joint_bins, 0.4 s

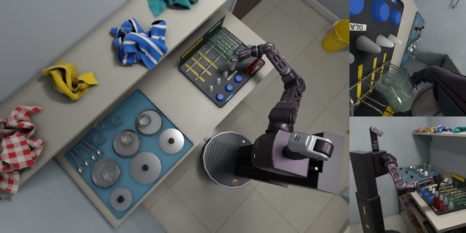R joints -40 49 61 91 -61 62 41, 334 -548 160, 85 -32 -42, 35 94 0, 41, tips 13 12 104, 20 66 105, 5 66 105, -9 36 47, -18 35 43. Torso joints 715. Base. Camera 499 156 1290, 5 -21 -98, -96 -27 0

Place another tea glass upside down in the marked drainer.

128 128 128 127 128 129 127 83 128 128 128 128 128 128 128 128 128 128 128 128 128 128 128 128 120 118 128
